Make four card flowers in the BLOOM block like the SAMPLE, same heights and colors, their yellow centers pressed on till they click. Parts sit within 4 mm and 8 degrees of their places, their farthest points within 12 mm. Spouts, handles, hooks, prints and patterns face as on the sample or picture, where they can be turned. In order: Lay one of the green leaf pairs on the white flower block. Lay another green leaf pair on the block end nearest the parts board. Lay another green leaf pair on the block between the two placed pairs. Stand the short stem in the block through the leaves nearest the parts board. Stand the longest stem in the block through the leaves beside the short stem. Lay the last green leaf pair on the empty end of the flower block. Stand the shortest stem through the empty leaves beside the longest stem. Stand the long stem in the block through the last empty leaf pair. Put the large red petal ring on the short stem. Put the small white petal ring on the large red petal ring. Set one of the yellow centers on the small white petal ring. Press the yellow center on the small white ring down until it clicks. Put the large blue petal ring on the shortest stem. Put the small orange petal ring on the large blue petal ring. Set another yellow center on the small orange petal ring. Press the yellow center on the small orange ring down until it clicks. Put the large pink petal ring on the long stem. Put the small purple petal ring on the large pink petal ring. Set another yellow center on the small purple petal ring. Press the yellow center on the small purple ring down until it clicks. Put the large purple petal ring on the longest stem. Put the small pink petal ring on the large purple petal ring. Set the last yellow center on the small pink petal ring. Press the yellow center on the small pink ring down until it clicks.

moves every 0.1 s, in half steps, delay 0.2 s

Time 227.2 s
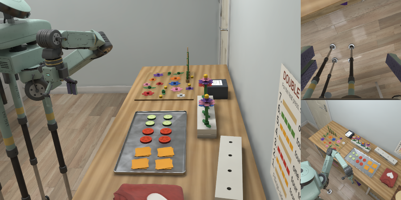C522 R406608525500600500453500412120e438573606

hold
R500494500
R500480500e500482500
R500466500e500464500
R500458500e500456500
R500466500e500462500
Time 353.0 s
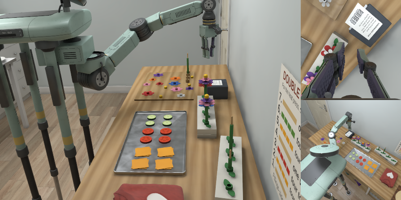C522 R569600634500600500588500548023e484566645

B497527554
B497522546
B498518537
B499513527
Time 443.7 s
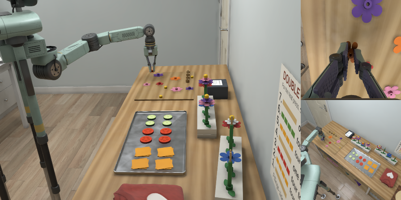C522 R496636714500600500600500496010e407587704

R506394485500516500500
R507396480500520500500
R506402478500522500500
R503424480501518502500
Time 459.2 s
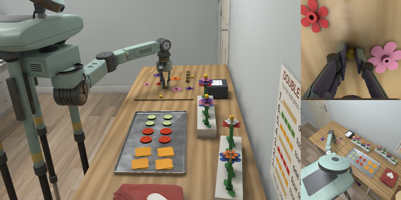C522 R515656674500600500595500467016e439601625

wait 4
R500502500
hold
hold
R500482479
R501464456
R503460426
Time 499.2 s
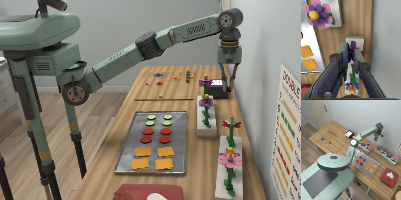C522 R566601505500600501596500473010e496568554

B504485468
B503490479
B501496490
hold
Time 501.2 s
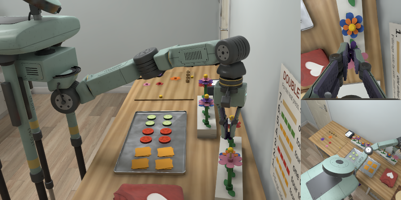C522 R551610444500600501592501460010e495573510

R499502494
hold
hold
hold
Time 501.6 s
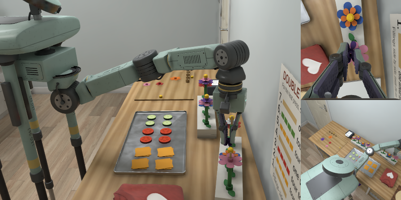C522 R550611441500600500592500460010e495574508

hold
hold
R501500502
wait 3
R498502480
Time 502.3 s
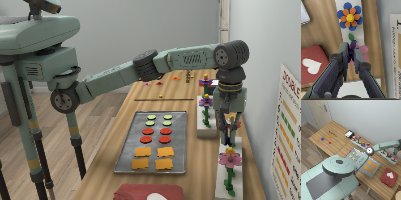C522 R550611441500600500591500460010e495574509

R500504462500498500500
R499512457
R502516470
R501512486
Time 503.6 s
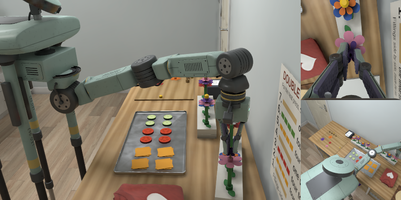C522 R550614433500600499592500460010e494576500

hold
hold
R499504498
R500508500
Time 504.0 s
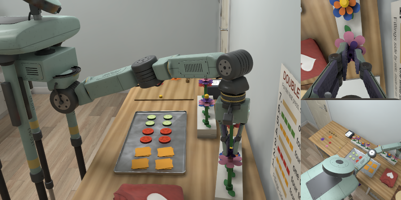C522 R550615433500600500592500460012e494577500

R500510500
R500510500
R500512500
R501512502
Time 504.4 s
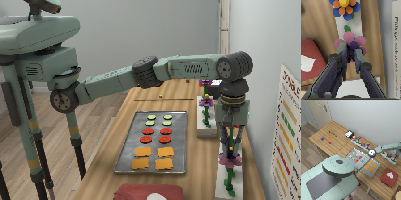C522 R550617433500600500592500460013e494577501

R501508502
R500504500
R500500500500500500514
R500500500
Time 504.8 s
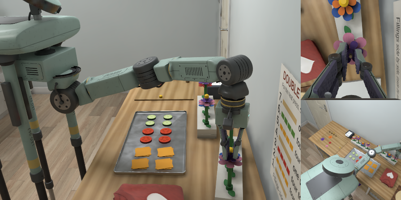C522 R550619433500600500592500460013e495578502

hold
hold
hold
hold
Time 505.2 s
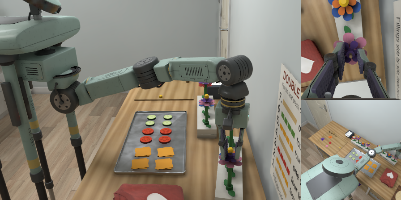C522 R550619433500600500592500460026e495578502

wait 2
R499470507500500500504
R495444521
R488442552
R482458585
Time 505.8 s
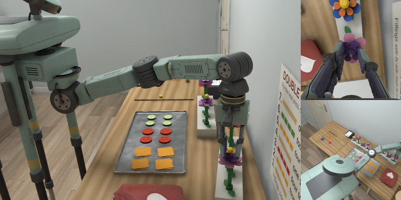C522 R550613435500600500592500460031e494575503

R480482605
R477500608501500502500
R477512608
R477516608
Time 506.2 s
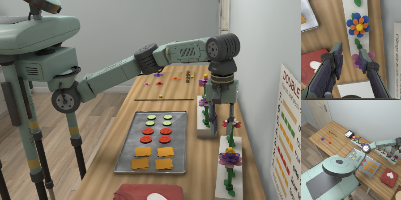C522 R546608455501600500592499460031e496571527

R478516610
R476516611
R477516608
R476518611
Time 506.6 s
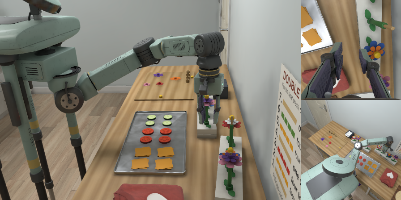C522 R541611478501600500592499460031e493571552

R476518611
R477516608
R477518608
R477516608
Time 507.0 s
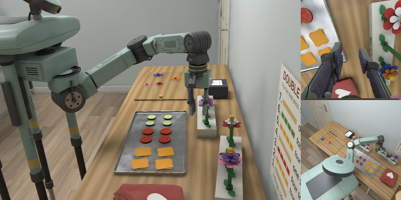C522 R536614499501600500592499460031e487573569

R479516607
R479516607
R477516608
R477516608
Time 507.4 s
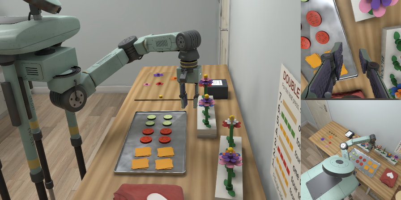C522 R531618525500600500592500460031e472578590

R477516608
R478516606e426496547
R478516606e420484541
R477514608e424494537
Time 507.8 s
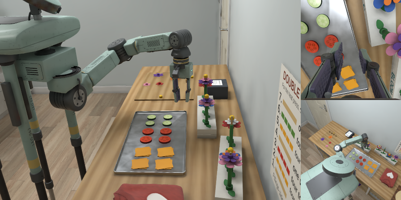C522 R526621545500600499592500460031e461581600

R479516607
R478516610
R477516608
R476516606
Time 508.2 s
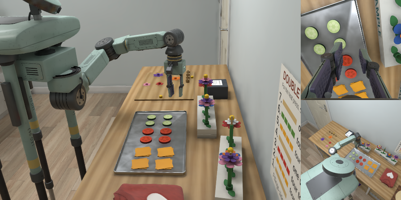C522 R521625571500600500592500460031e441582610

R479516607e439488513
R478516610e443482508
R477514608
R478516606
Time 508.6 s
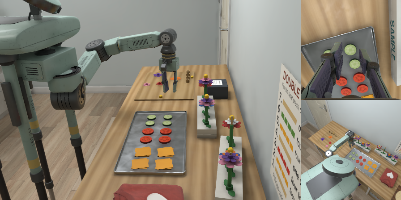C522 R516628594500600500592500460031e429582614

R477516608
R477518608
R478524606
R479532603
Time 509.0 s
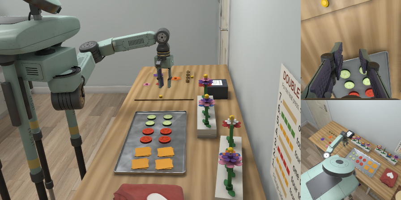C522 R511632617500600499592500460031e422586616

R482550587
R486564571
R492564543502502499500
R497552520
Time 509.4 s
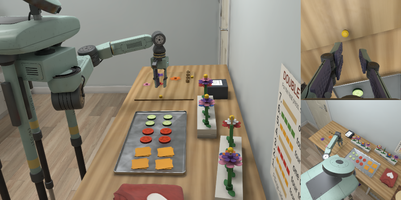C522 R507642637500600499592500460031e420592617

R498532505
hold
hold
hold
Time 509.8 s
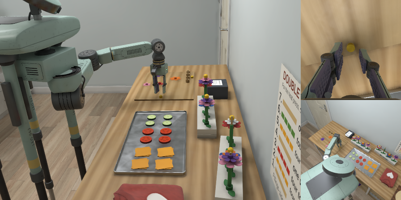C522 R506650639500600500591500460031e419595618

R503514501
R501530502
R500534500
R500526500
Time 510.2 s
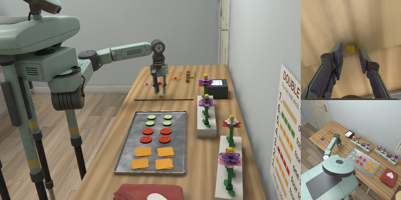C522 R506652640500600500591500460031e419597618

R500514500
hold
hold
R500500500500500500478
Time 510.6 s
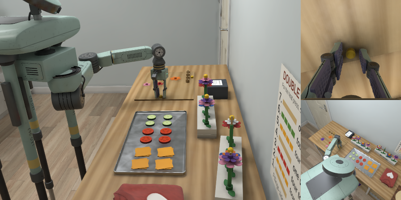C522 R506656640500600500591500460031e419599618

hold
hold
hold
hold
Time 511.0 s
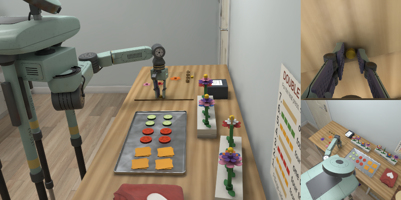C522 R506656640500600500591500460017e419599618

hold
hold
hold
R503470494
R504442482
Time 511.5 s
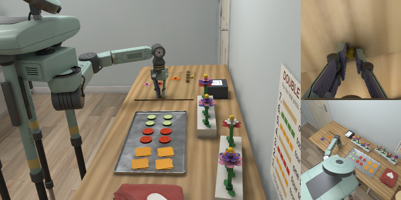C522 R506656640500600500591500460016e419599618

R509430454
R514436426
R522452406
R523466396
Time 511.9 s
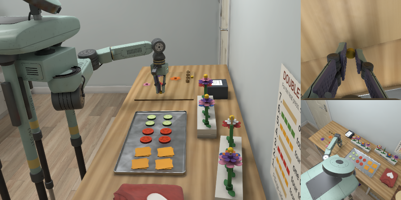C522 R508645633500600500591500460016e419592617

R522478394
R522482390
R522482390
R523482392
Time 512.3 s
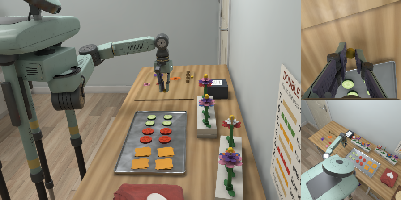C522 R512638611500600501591500460016e424588616

R524484394
R524484394
R524484394
R524482389
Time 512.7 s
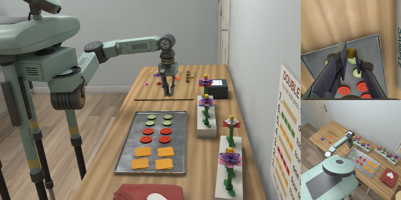C522 R517634590500600501592500460016e431585614

R522482390
R522484394
R523484392
R525482391
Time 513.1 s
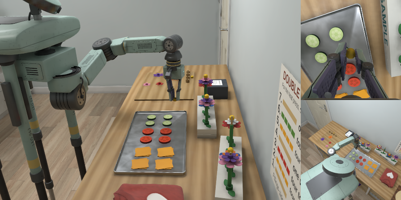C522 R522630565500600500592500460016e446580608

R522482394
R521482393
R522484394
R523484392
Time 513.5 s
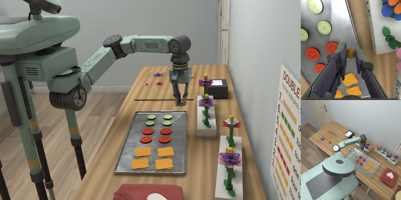C522 R527627541500600500591500460016e461575598

R522484394
R524484394
R524484394
R521482393
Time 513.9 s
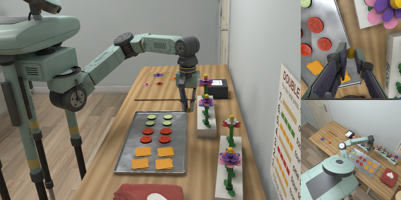C522 R532623518499600500591501460016e476572584

R522482394
R522484394
R522484390
R523484392
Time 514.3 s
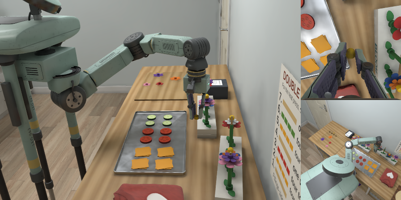C522 R537619495499600500591501460016e487570565

R523482392
R524482394
R523482392
R522484394
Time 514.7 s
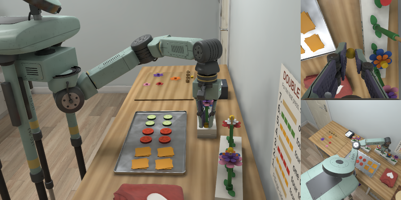C522 R542616475499600500592501460016e493569549

R522484394
R523486401
R519488419
R513492445
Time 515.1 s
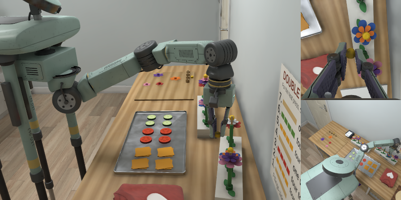C522 R547612449499600500592501460016e496571517

R508496473
R504500491
hold
hold
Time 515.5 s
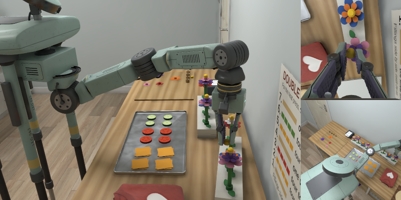C522 R549610439500600500591500460016e494572507

hold
R503502485
R505506472
R504512470
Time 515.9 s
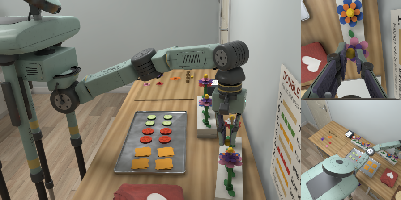C522 R549611439500600500591500460016e494572505

R504516482
R502512492
R501510497
R500510500
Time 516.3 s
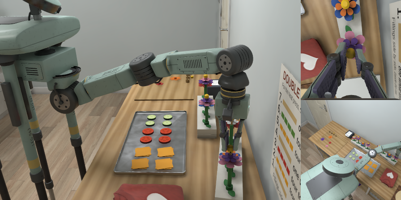C522 R550613434500600500591500460016e493574499

R500514500
hold
R500504500
hold
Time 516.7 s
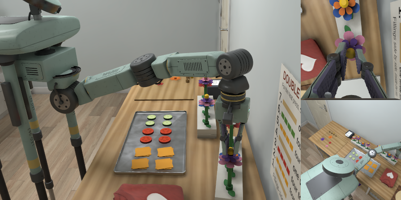C522 R550615433500600500591500460016e493575500

hold
R500500500500500500510
R500500500500500500509
hold
hold
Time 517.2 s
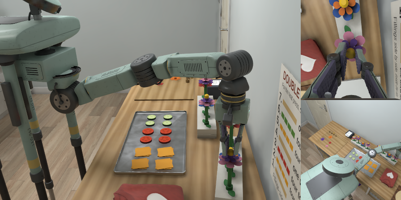C522 R550616433500600500591500460019e493575500

R500496500
R500490500
R498484501
R495484503
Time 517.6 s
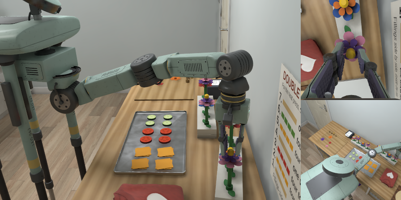C522 R550615433500600500592500460025e493575500

R495490503
hold
hold
R499500498500500500475
